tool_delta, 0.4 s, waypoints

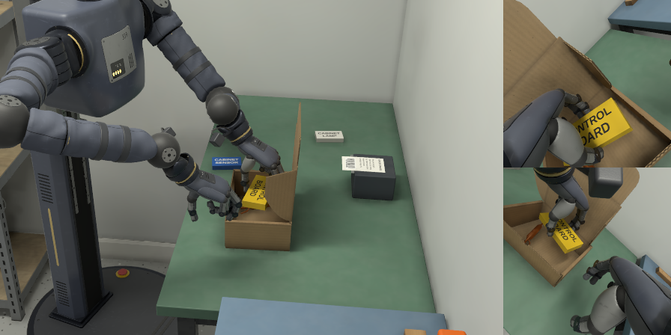R -74 850 1242, -2 99 10, 98 0 18, 62, tips 15 8 124, 23 85 126, 6 85 125, -10 40 66, -22 39 60. L 41 869 1378, 0 100 0, -96 0 26, 52, tips 15 -10 124, 23 -77 125, 6 -77 125, -11 -43 56, -22 -41 51. Base. Camera 1785, 1 50 86, 100 -2 0

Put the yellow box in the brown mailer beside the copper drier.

R500500500500500500501t500500500i500500500m500500500r500499500l500500500 L500499544500500500485t501483499i499509499m500508498r500500500l501501501 B500500500
